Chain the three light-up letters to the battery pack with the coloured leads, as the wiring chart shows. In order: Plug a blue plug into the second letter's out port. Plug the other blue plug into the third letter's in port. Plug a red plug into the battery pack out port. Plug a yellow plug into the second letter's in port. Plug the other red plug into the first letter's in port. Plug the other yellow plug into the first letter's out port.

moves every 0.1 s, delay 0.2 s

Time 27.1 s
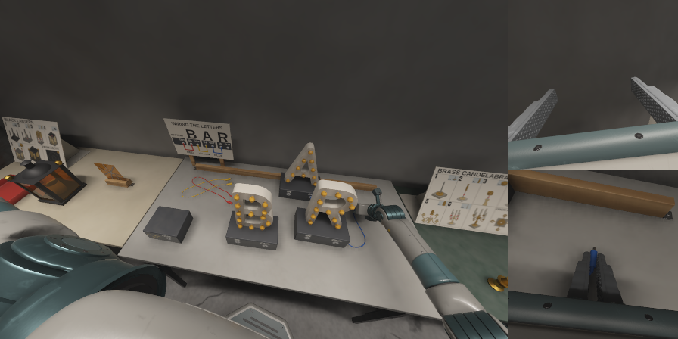C545 R632692377510576565599500486011e622630249 L423486351556507583583506444128e347556301

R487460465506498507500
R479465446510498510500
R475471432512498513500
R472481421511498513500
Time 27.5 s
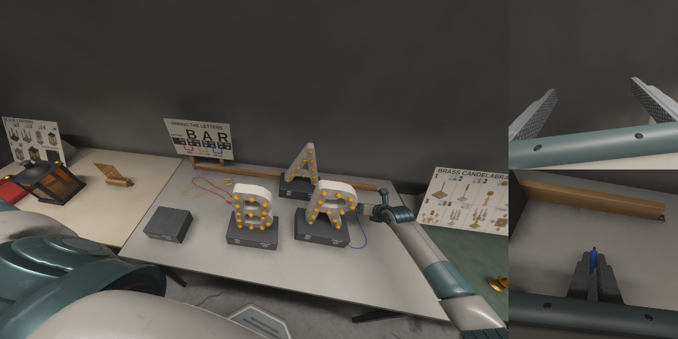C545 R630683371507574567599503486012e626629242 L423486351556507583583506444128e347556301

R472487416508499512500e514493408
R471493414505500511500e510489411
R469496414503500510500e506486415
R462497418502500510500e499487421
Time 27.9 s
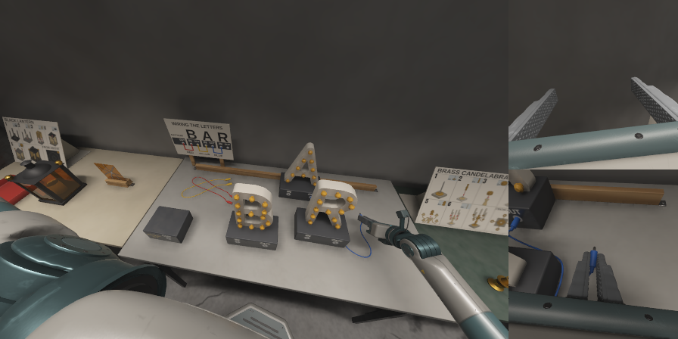C545 R622677348497566575598517488012e631630216 L423486351556507583583506444128e347556302

R453497424501500511500e492490428
R439496437501501513500e481500442
R426497451500501515500
R416499467499501515500
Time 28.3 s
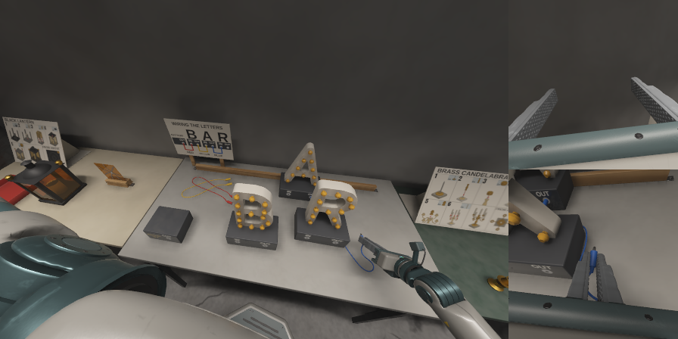C545 R610676323491564576595528488012e631626191 L423486351556507583583506444128e347556302

R411502480498500515500e453535489
R409505490496500514500e448540501
R411509497495500513500e446541510
R419512502495499512500
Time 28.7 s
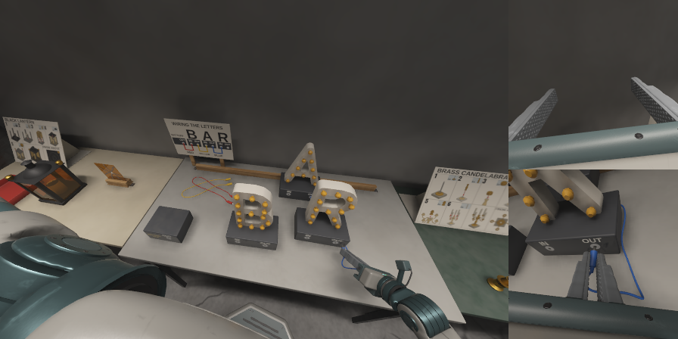C545 R585676313482563576590542487012e620632180 L423486352556507583583506444128e347556302

R433513507496499510500
R455513512
R474513515498499504500
R489510512
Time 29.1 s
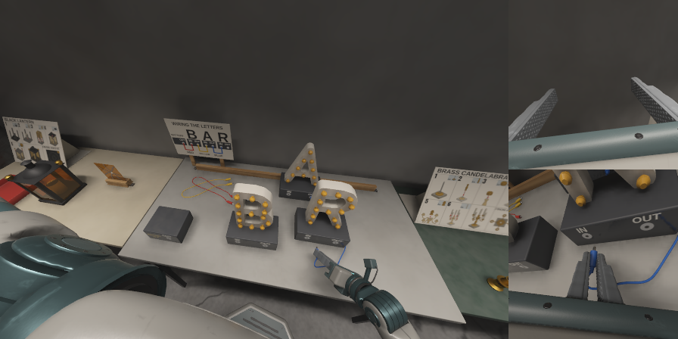C545 R560680314474564572584552485012e605644183 L423486352556507583583506444128e347556302

hold
hold
hold
hold
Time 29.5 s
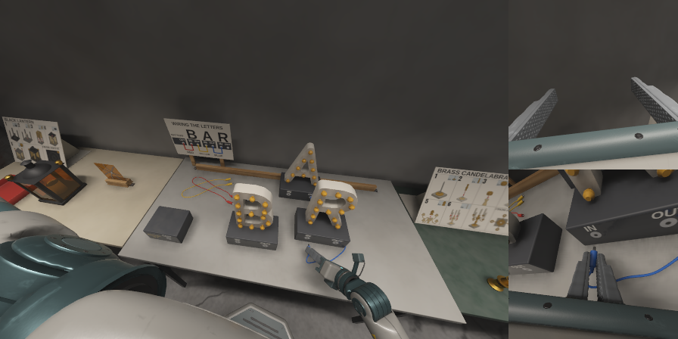C545 R556683318472564571583554485012e599648188 L423486351556507583583506444128e347556302

hold
R501501507502501500500
R501502515503502500500
R502502520
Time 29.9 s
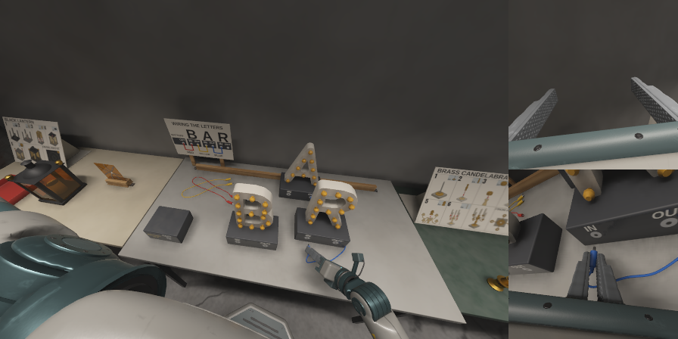C545 R556683318472564571583554485012e599648189 L423486351556507583583506444128e347556302

R503501520
R503500518
R503500515e502503516
R503499513e502502515
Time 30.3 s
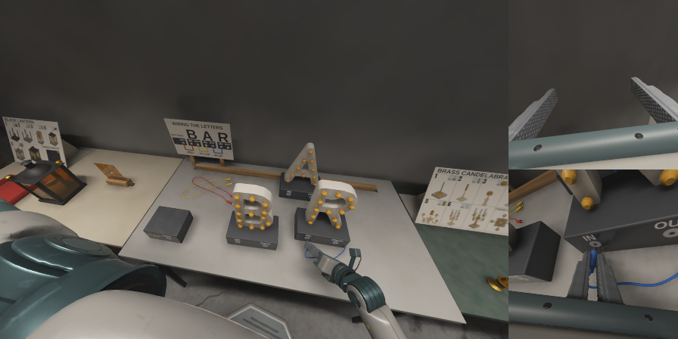C545 R556684324473562573583554485012e597650192 L423486351556507583583506444128e347556302

R504497513e503501515
R504498512e500501511
R503498510e498502507
R502498503e497501498
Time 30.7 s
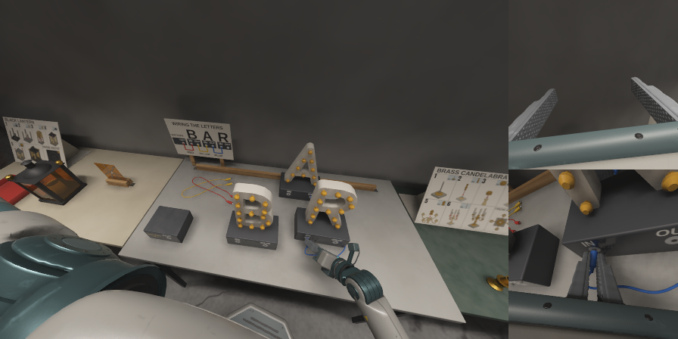C545 R557685327472563572583554485011e598651197 L423486351556507583583506444128e347556303

R501498497e496501493
Re496501493
hold
R501498499
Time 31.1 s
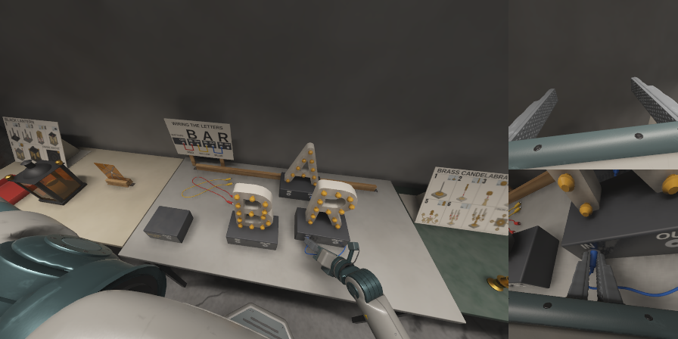C545 R557685327472563573583554485011e599650197 L423486352556507583583506444128e347556302

R501498501
hold
hold
hold
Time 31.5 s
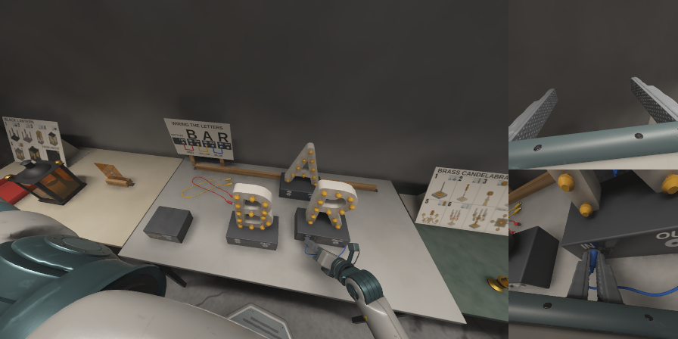C545 R557684327473563573583554485011e598651196 L423486351556507583583506444128e347556302

hold
R501499499500500500500
hold
hold
hold
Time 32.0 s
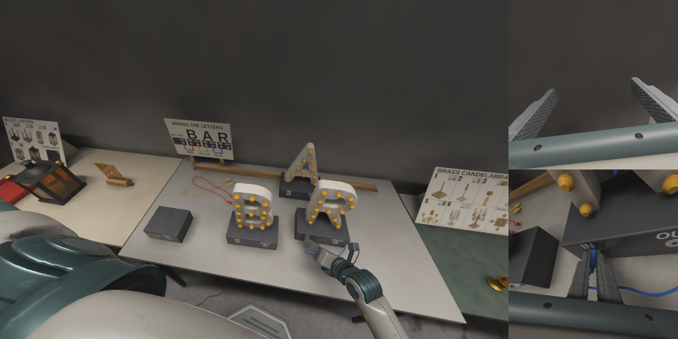C545 R557684327472563573583554485011e598651197 L423486351556507583583506444128e347556302

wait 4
R501499499501500500519 L501509498498502502500
R502497499501501500500 L501521499496505504500
R503491495 L504542504492509507500
R506483488501501499500 L507560510490513509488
R514473480 L510574516488516511500
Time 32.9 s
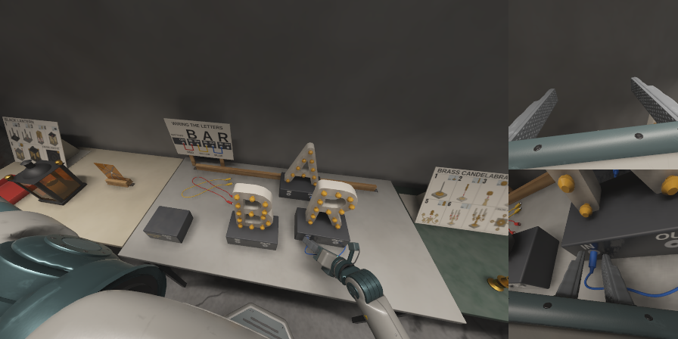C545 R557684327473563573583554485030e598651197 L423488351557509582582506442128e348557302

R525464474500500497500 L513582518488517512489
R542462472500500494500e541474480 L515586519488518513500
R558463474499499490500 L516587519489518512490e514551501
R569465476499499488500 L516587519490519512500e514550498
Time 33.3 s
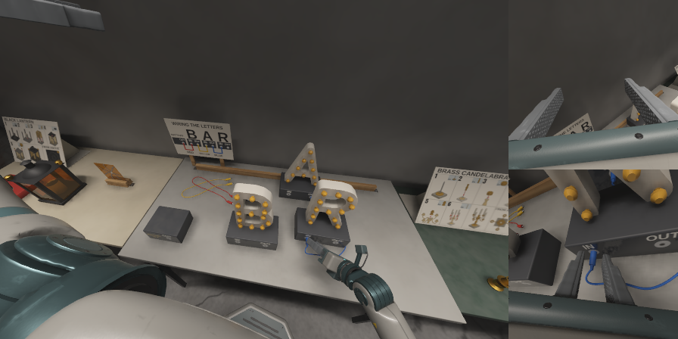C545 R561678323474563573583553484030e601648192 L425509356567524571571507430106e351571306

R575464478500499486503 L515587519492519510489e515549495
R575463477500498486500 L515587519493518509500
R574460476500498486500 L514587519494518508488
R572459475500497487500 L515586518495518507500
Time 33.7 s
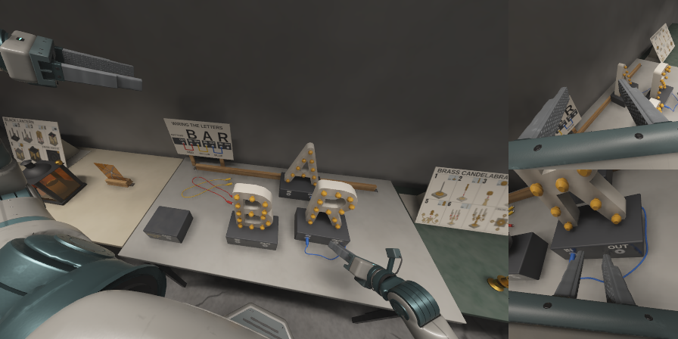C545 R580667315481566573589543484033e618637186 L430536363575540553555507417085e355587306

R572459475501497487500e553421472 L515586517496518506488
R573458476501497486500e550413473 L516586517497518505500
R574459477500497484500e546406476 L515586516498517505488
R575460481499496482500 L515586516499517506500
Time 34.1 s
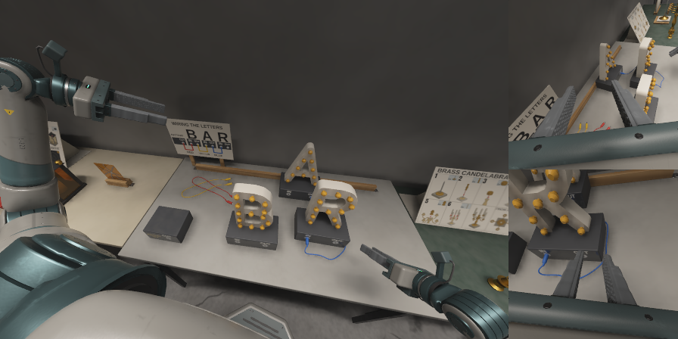C545 R602654308489568572595529487033e636616178 L434563369580548535537505407061e361601304

R575461485499495481500e532408487 L515587515500516506488
R570463488498495483500e521425490 L515587515501516507500
R562466490498495485500e510449489 L515588515502516507497
R548472492499497490500e502472489 L514587515502516508500
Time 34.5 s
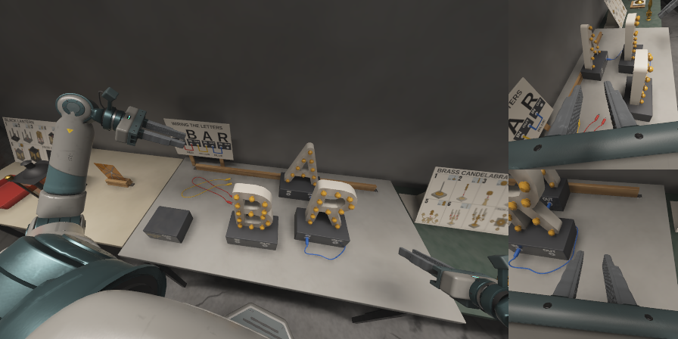C545 R626642301498570572599512491033e649587171 L439590375583553518518505402037e367612302

R535479493 L513587514502517509500
R520487494 L512587515501517509500
L512587515501518509500e526511523
R504497498500500499500 L511587515500519509500e531509529
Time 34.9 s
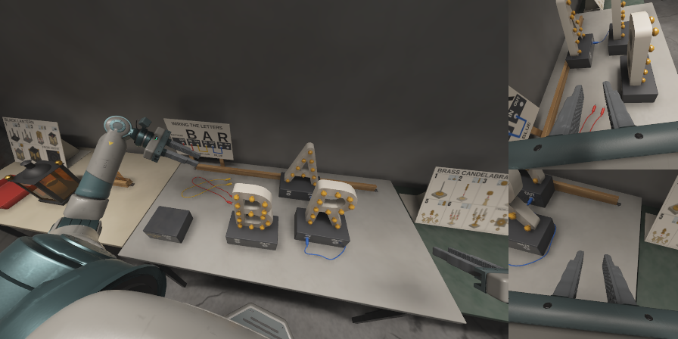C545 R642633299504571571600500495033e651574167 L444617380581559504500507400034e373618304

L510588515500520510500e536507534
L510587515499521511500e540504538
L510586514499521511500e544502541
R499499498 L512581511499519510500e545501539
